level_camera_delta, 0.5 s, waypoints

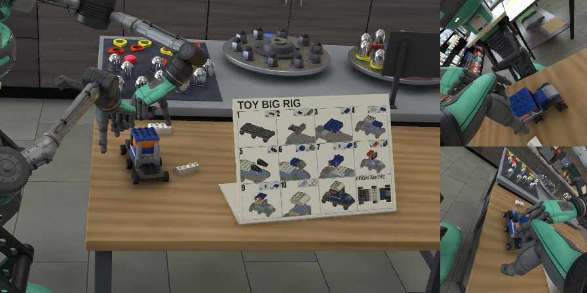R -197 824 1593, 0 100 0, 23 0 97, 51, tips 15 2 124, 15 92 125, 6 44 74, -10 40 66, -22 39 60. L -121 835 1726, -2 100 2, 96 1 29, 69, tips 15 11 123, 15 -104 124, 6 -43 74, -10 -40 66, -21 -39 59. Base. Camera 969, 4 46 89, 100 -8 0

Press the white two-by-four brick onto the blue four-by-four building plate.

R571495435500500500499t500500500i500500500m500500500l500500500 L502495524500464500484t499488501i500510501m500500500r500500499l500500500 B500500500
